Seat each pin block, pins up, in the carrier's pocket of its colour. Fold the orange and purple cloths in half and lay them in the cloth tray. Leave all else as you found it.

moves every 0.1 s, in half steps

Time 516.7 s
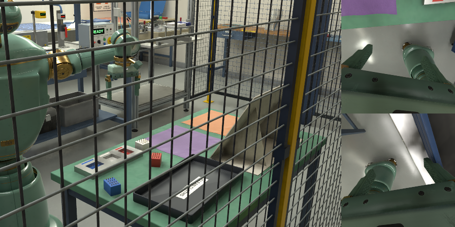C518 R310616514500600500418500443110e248543548 L458609628500600500418500443110e456574698

hold
B501502501
B503506504
L501500502 B506513509
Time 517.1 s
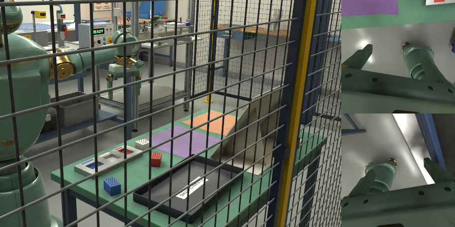C518 R312616514500600500418500443110e250543548 L459609629500600500418500443110e457574699

R502498501 B509520513
B511526517
B514532522
B516537525
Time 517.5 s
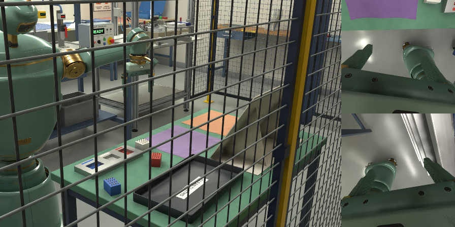C518 R334616517500600500421500438110e267543547 L474609640500600500421500438110e467574709

B518542528
B520547531
B522551534
B523554536
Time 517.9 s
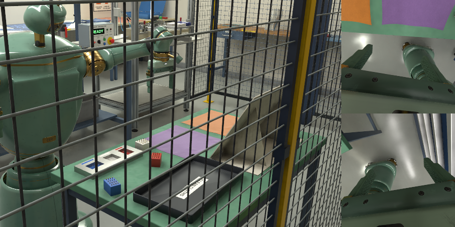C518 R369616523500600500428500431110e298543547 L497609660500600500428500431110e483574726

B524556537
B524557538
B524557538
B524557538
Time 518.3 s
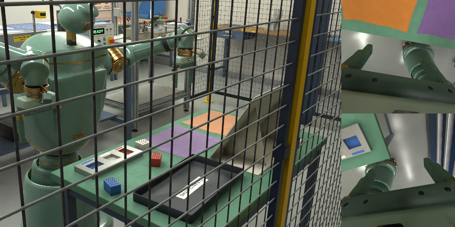C518 R405616534500600500435500424110e337543551 L519609682500600500435500424110e500574750

B524556537
B523555536
B522552534
B520548532
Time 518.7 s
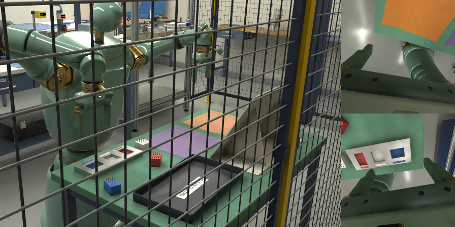C518 R447616552499600500445500417110e373543559 L542610713500600500445500417110e514574775

L498498499 B519544530
B517539526
B515534522
B512528518
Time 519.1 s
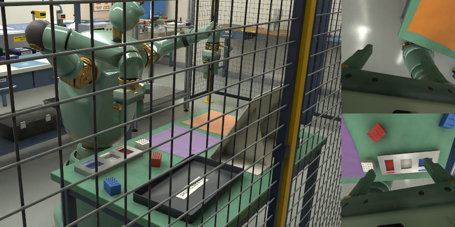C518 R472616565499600500451500413110e399543568 L555610733500600500451500413110e522574794

B510521515
B507515511
B504509506
hold
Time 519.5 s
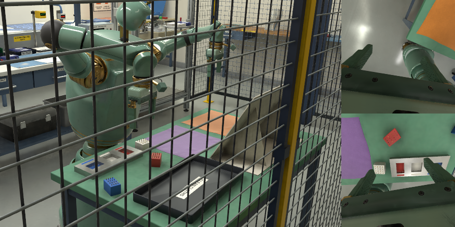C518 R481616571499600500453500412110e410543572 L559610740500600500453500412110e525574802

hold
hold
hold
hold
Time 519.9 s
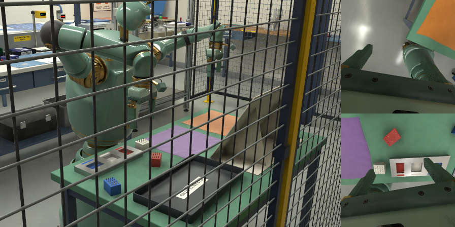C518 R481616571500600500453500412110e410543572 L559610740500600500453500412110e525574802

hold
R495498497
R491496490499504498500
R485494483499506498500
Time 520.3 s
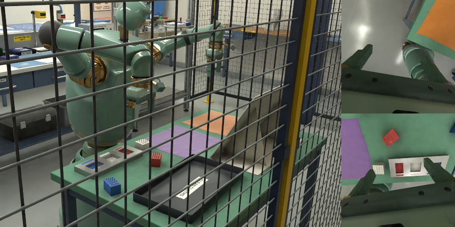C518 R479615569500600500452500413110e409543572 L559610740500600500453500412110e525574802

R479492477499508498500
R472492473501510496500
R466492468500512494500e457514502
R461494465502512493500e454516504
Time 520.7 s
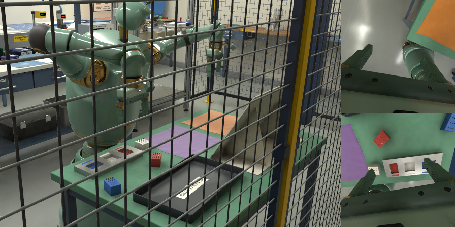C518 R473614562504600500445503416110e401546572 L559609740500600500453500412110e525574802

R457498466503512495500e451524503
R456504469505512495500
R459508472507512494500
R460514476508510492500e453548496
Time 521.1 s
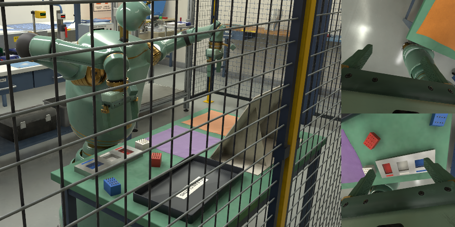C518 R464615556510599504438510422110e390553572 L559609740500600500453500412110e525574802

R466522480510508491500e457558493
R473528487512506492500e464564491
R482534495513502494500e478568487
R495536504512498492500e486568487
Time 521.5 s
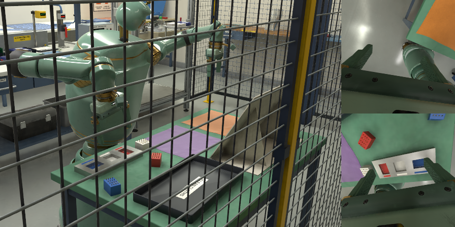C518 R460621553517598513437521425110e382567570 L559609740500600500453500412110e525574802

R507538509512492492500e498568484
R516536514513488494500e511568480
R528532519511484495500e523566477
R537528523507480496500e535554476
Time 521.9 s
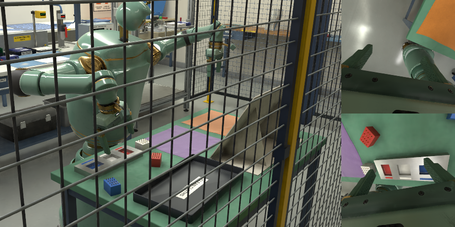C518 R464629557520595524446531422110e384581566 L559609740500600500453500412110e525574802

R546522525503478497500
R549516526502476499500e552536477 Le499500498
R551508525498474501500e558528476
R550500524492472502500e561514479
